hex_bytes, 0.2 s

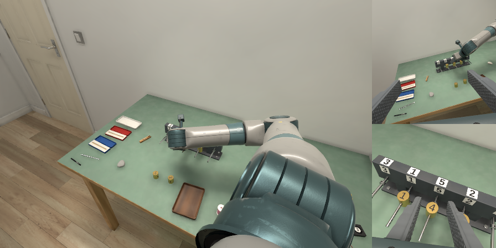R 13 645 689, 16 69 71, 98 -1 -21, 50. L -479 309 249, 54 30 79, 82 4 -58, 128. Camera 745, 0 62 79, 100 0 0

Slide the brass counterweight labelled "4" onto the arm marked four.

78E7FB8C18008008009CB8008037FA800800800000
